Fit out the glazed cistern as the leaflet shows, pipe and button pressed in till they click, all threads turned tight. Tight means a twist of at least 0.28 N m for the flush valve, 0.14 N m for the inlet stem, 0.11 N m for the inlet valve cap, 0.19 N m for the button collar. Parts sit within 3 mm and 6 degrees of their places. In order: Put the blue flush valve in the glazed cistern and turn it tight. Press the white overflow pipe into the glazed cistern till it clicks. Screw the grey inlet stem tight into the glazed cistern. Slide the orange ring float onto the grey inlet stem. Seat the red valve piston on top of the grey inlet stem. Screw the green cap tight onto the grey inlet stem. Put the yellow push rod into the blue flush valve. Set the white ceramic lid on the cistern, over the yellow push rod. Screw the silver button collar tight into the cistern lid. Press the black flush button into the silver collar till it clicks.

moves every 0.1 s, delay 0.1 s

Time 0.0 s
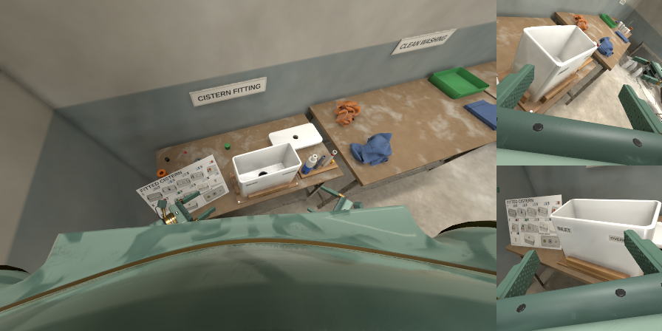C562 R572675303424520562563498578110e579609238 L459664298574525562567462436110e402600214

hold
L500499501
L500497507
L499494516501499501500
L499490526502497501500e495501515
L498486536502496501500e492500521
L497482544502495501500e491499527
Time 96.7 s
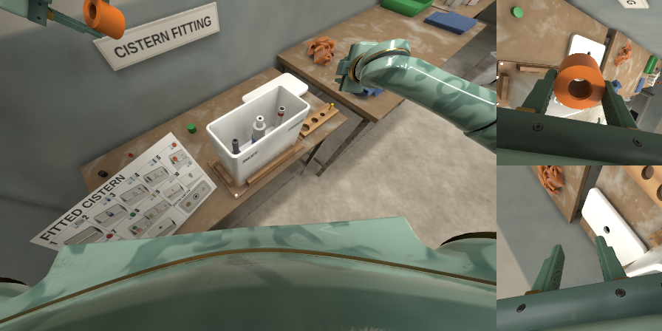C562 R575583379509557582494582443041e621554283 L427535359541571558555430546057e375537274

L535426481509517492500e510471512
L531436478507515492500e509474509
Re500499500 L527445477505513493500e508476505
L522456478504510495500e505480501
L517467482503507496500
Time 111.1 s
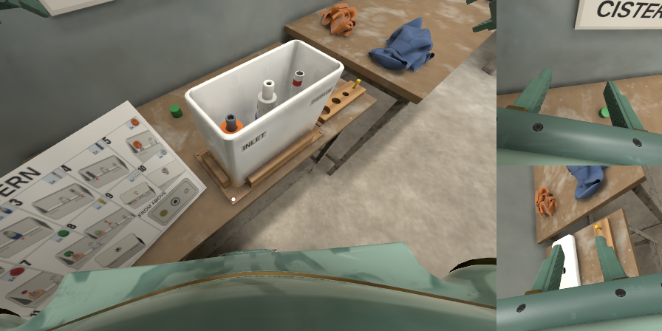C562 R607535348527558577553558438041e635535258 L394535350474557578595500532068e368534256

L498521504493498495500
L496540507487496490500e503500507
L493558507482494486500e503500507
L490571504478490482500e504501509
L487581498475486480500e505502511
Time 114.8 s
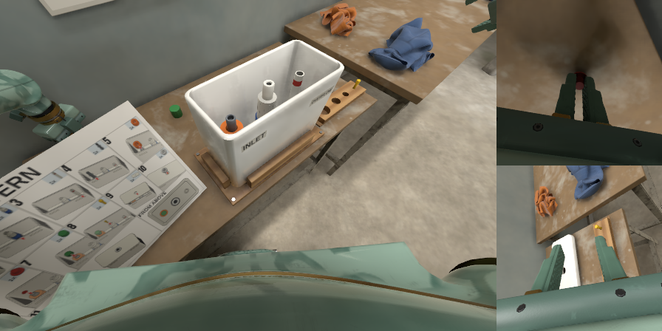C562 R607535349527558577553558438041e635536258 L360621337499600500520500598011e377540272

L506469498
L514462497e492479489
L522458496e493476489
L530457495e494478489
L535460494e496481491
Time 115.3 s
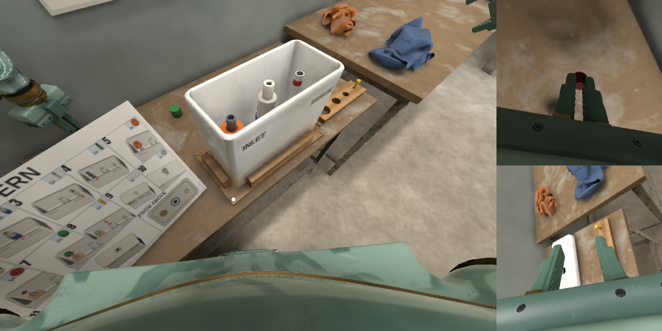C562 R607535349527558577553558438041e635536258 L367602336499600500520500598011e373530266

L539463494e498481492
L542465494
L545468493
L546470494
L547472494
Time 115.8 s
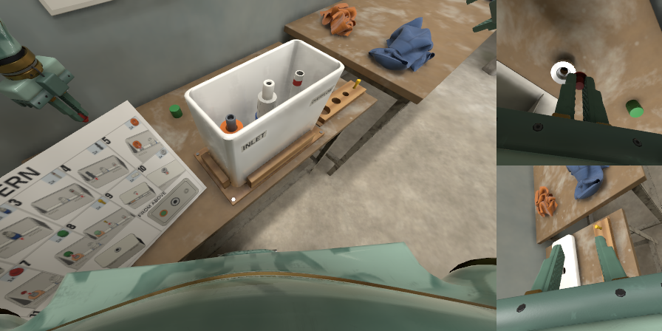C562 R607535348527558577553558438041e635536258 L389583333499600500520500598011e372520263

L547474493
L549475493e512479510
L550475493e514477511
L549477493e517477513
L549478493e519478514
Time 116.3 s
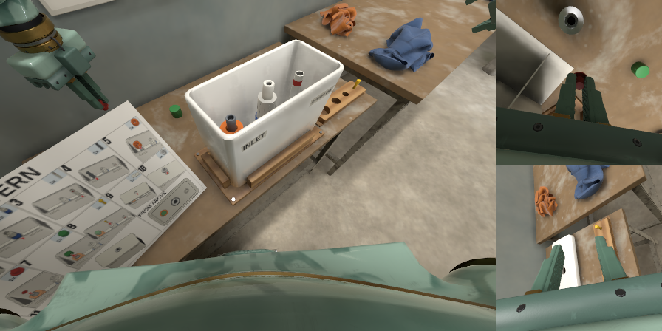C562 R607535349527558577553558438041e635536258 L412571330499600500520500598011e377510267

L550479493e520481515
L551479493e522481515
L551480493e526479515
L550481493
L551483493
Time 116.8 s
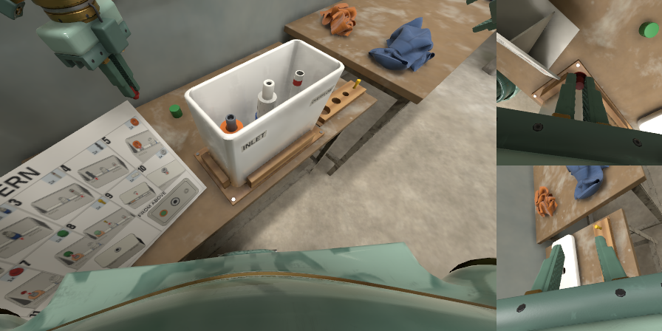C562 R607535348527558577553558438041e635535258 L442558326499600500520500598011e389499275

L552484492
L552487492
L553489493
L552494493e540487513
L551500493e540490512
